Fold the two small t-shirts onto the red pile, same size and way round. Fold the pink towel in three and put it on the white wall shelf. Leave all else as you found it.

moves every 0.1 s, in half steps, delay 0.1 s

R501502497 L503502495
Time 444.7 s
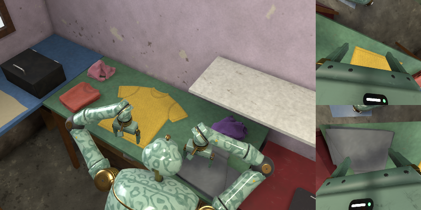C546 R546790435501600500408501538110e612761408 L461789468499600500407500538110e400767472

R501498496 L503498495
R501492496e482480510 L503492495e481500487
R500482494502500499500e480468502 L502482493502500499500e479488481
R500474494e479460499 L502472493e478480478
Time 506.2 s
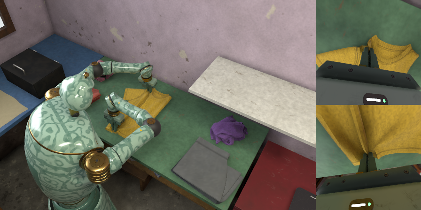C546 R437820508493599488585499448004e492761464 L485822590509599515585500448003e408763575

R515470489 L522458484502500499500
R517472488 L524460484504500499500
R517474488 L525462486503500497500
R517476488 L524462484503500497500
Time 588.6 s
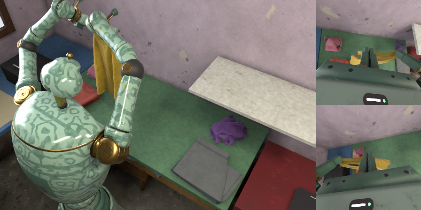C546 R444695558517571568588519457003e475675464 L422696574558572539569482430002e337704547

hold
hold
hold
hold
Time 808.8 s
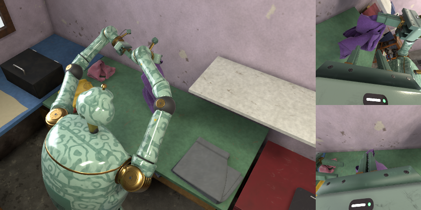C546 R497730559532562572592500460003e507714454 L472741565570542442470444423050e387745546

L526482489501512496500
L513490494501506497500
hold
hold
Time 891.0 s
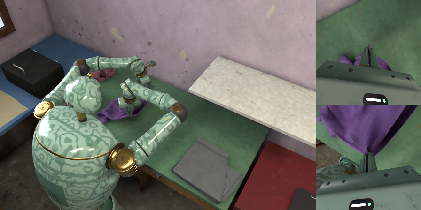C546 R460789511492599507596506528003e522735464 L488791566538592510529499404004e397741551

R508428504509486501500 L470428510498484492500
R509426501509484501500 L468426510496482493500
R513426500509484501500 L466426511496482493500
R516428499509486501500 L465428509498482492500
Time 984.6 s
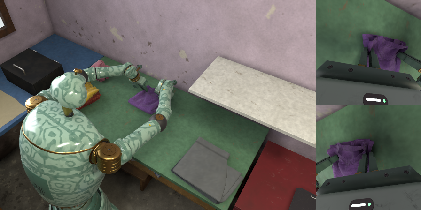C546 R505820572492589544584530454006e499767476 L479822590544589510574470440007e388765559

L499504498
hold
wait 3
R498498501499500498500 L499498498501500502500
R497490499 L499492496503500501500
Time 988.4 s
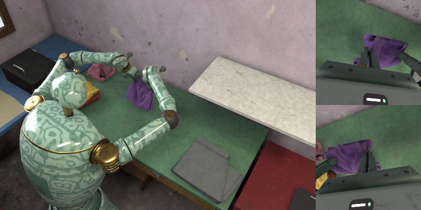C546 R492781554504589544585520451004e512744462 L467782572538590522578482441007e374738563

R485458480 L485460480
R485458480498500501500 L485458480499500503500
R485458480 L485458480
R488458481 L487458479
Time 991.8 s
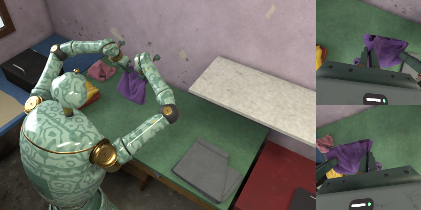C546 R484754542503591542585520451004e511728456 L458756560535591521579483441007e369722559

B492515516
B486524525
B481532534
B478539540
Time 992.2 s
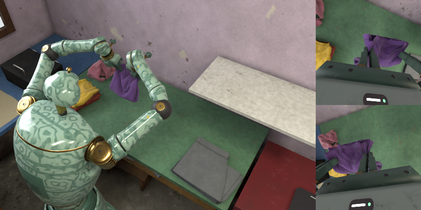C546 R469754549500591542587521456004e503728463 L442756565534591523582483445007e357722559

B477542543
B477541542
B477538540
B480533535
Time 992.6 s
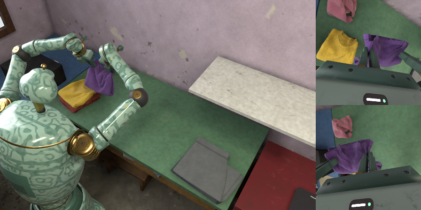C546 R431754562495591542592520467004e478728480 L403756574531591527588483457007e320722557

B485526528
B491517518
hold
hold
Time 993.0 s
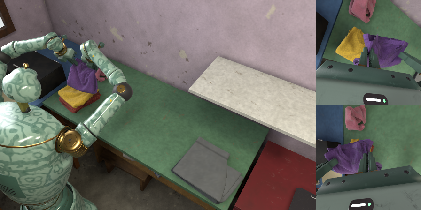C546 R410754566492591542595520474004e459728489 L380755576529591530591483463007e296722552

hold
hold
hold
hold
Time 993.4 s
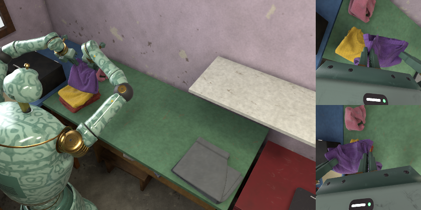C546 R411754566492591542594520474004e460728489 L382755576529591530591483463007e296722552

hold
hold
hold
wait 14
R491502497500502500500 L494502500500502500500
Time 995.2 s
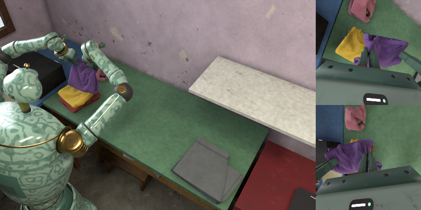C546 R411754566492591542594520474004e459728489 L382756576529591530591483463007e296722552

R482504495500506500500 L485504501500506500500
R470508493500510500500 L476508504500512500500
R463510491500514500500 L472510505500514500500
R461512490500514500500 L470510505500514500500
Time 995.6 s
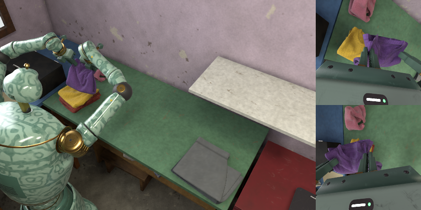C546 R407756565494591542593520470004e458728491 L379757576530591528589483458007e292724553

R461510490500514500500 L470512504500514500500
R461510490500514500500 L470512504500516500500
R461512491500514500500 L468512504500516500500
R461512491500516500500 L468510506500514500500
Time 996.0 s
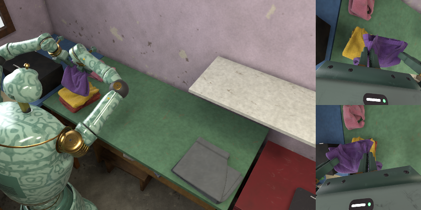C546 R399758563499591542589520459004e453727494 L372760577533591525584483449007e285727553

R461512490500516500500 L470510504501514502500
R461512490500514500500 L470512504501514502500
R463510491500514500500 L470512505498514501500
R466510492500514500500 L474510504498514501500
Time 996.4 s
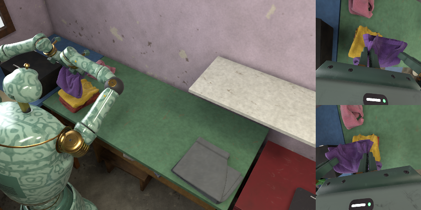C546 R390761561504591542584520449004e447726498 L365763579535591521578484440007e277730553

R470508491498512501500 L478508503500512500500
R479506492500508500500 L482506502500508500500
R486504494500506500500 L487504500500506500500
R492500496 L494502500
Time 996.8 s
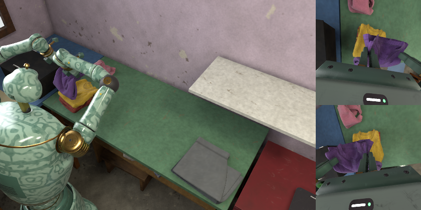C546 R384764560508591542579520442004e442725501 L360765580537591517572483433007e273733552

R497498499
hold
hold
hold
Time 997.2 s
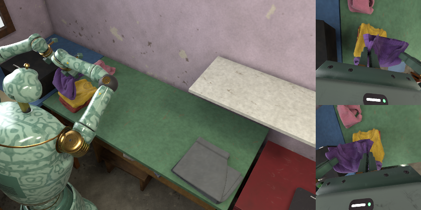C546 R383764559508591541578520441004e441725501 L360765580537591516571483432007e272733552

hold
hold
hold
R500506500 L500506500
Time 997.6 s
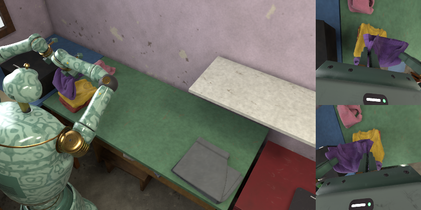C546 R383764559508591541578520441004e441725501 L360765580537591516571483432007e272733552

R503516501 L503514501
R503526503 L503524503
R506532504499502503500 L506530504
R506534506 L506534506499500503500
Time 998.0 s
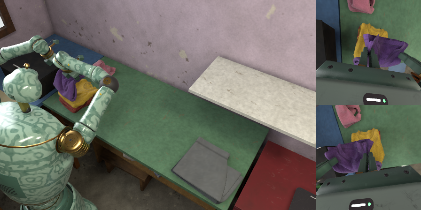C546 R383768560508591541578520441004e442727502 L360769580537591516571483432007e272735552

R507534508 L507532508
R509532508498500501500 L508532510
R509532510 L508532510498500501500
R510530511497500503500 L509532510497500503500
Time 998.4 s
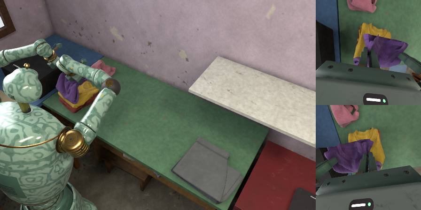C546 R385776562507591540578520440004e443733503 L362777583536592516572483432007e273738554

R510530511496502506500 L513530513497500503500
R513528513 L513528515495500504500
R514528512497500503500 L513526513495500504500
R515528514495500504500 L513526515497502505500
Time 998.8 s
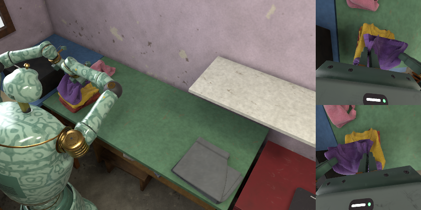C546 R388783565505593537577520439004e445738504 L365784586533593512572483433007e278741556

R515528514495500504500 L514528517496500506500
R513528515496500506500 L515528514495500504500
R513528515496500506500 L513528515497500503500
R513528515496500506500 L511528515496500506500
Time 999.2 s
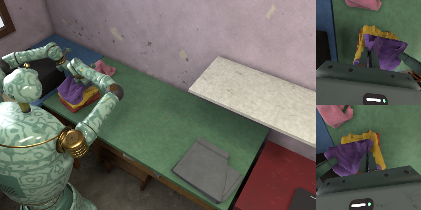C546 R391790569501594533576521439004e446743504 L368791589530595508572483433007e284743557

R513530513494500506500 L513528513494500506500
R514528512494502506500 L513528513494500506500
R512528511494502506500 L513528513494500506500
R509526510493500504500 L509524510493500504500
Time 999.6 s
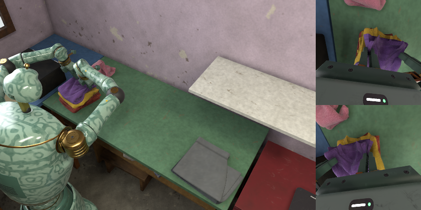C546 R394796572497596529575521438004e446748504 L371797593526597503573483434007e291746558

R509522510495500504500 L509522508495500504500
R506516506497500503500 L507516508497500503500
R503510503497500503500 L506510504499500503500
R501504502
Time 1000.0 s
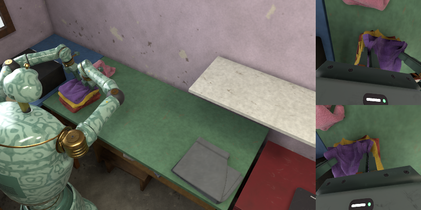C546 R396801574494597525575521437004e446752505 L372802595523597499574482435007e297748559

hold
L499498498500500500500
hold
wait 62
R506498494500500500517 L493498504500500500514
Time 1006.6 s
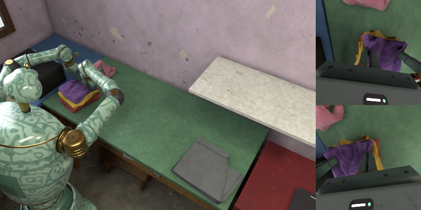C546 R396801575493597524575521437004e446752505 L373802595522597499574483435007e298748559

R511496488500500500531 L489496510500500500528
R518492484 L482492514
R521488481 L478488518
R521484481 L478484518
